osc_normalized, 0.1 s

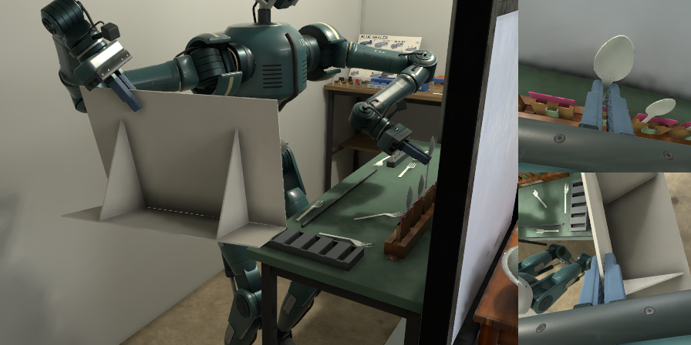R 259 -557 392, 37 46 -81, 47 -84 -26, 3. L 497 149 168, 87 22 -45, 25 -97 0, 6. Base. Camera 1196 -1065 623, -70 62 -34, 67 74 -1

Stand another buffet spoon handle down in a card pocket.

[0.000, 0.000, 0.000, 0.000, 0.000, 0.000, 1.00, 0.019, 0.005, -0.020, 0.000, 0.000, 0.000, 1.00, 0.000, 0.000, 0.000]
